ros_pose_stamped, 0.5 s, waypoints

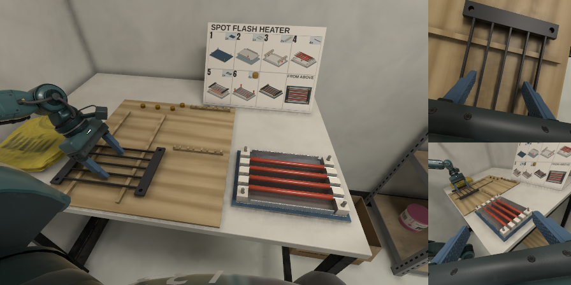R 436 -244 196, 29 91 -31, 95 -30 0, 110. L 337 461 34, 13 -39 -91, -96 -29 -1, 79. Base. Camera 104 36 471, 66 31 -68, 43 -90 0
right_pose: {position: {x: 0.4355, y: -0.2442, z: 0.1958}, orientation: {x: -0.651, y: -0.479, z: -0.475, w: 0.348}}
right_gripper: {position: 0.1100}
left_pose: {position: {x: 0.3366, y: 0.4607, z: 0.0336}, orientation: {x: 0.785, y: -0.584, z: 0.169, w: 0.120}}
left_gripper: {position: 0.0791}
base: {forward: 0.0000, left: 0.0000, turn_left: 0.000}

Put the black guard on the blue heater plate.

right_pose: {position: {x: 0.4353, y: -0.2442, z: 0.1959}, orientation: {x: -0.651, y: -0.479, z: -0.475, w: 0.348}}
left_pose: {position: {x: 0.3366, y: 0.4606, z: 0.0336}, orientation: {x: 0.785, y: -0.583, z: 0.169, w: 0.120}}
left_gripper: {position: 0.0575}
